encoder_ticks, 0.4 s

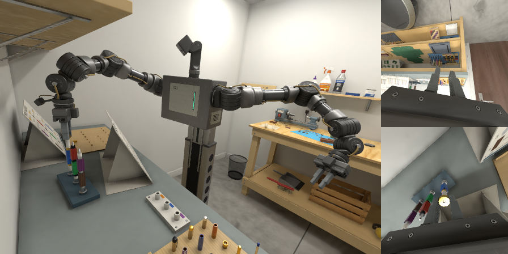R joints 110 3 -128 51 -74 39 -9, 666 -167 1067, 0 0 -100, -55 -83 0, 24. L joints 71 131 -110 88 -35 51 27, 94 702 974, 59 -32 -74, 54 84 7, 22. Torso joints 770. Base. Camera 917 616 1341, -79 -55 -28, -59 80 9
3301,2080,592,2629,1211,2488,1942,24,2861,3537,802,3052,1654,2629,2358,22,770,0,0,2048

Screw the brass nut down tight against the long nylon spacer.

3332,2076,513,2682,1307,2534,1444,39,2861,3537,802,3051,1654,2629,2358,22,770,0,0,2048
